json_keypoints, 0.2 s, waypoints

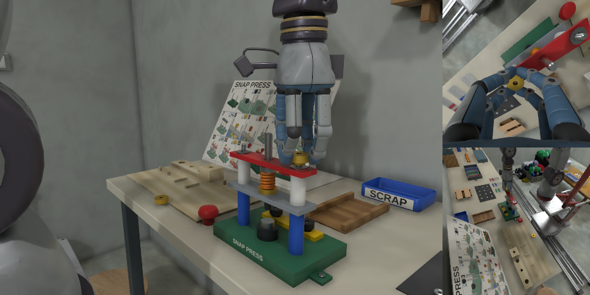R 667 -33 993, 0 0 -100, 58 82 0, 0, tips 20 -5 144, 18 6 145, -18 4 144, -18 -7 145. Camera 325 -316 1104, 57 79 -22, 81 -59 -2
{"arm": {"points": [666.8, -33.3, 1113.2, 660.8, -41.3, 993.2, 672.4, -25.0, 993.2], "thumb": [20.2, -5.4, 144.2], "index": [18.4, 6.1, 144.6], "middle": [-18.4, 4.0, 143.8], "ring": [-18.4, -7.5, 145.0]}}

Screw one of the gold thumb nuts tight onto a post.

{"arm": {"points": [668.6, -33.8, 1111.2, 659.3, -37.5, 991.2, 677.6, -29.6, 991.2], "thumb": [18.6, 6.2, 138.0], "index": [18.4, -12.7, 134.6], "middle": [-18.4, -12.5, 134.9], "ring": [-18.4, 12.0, 135.6]}}
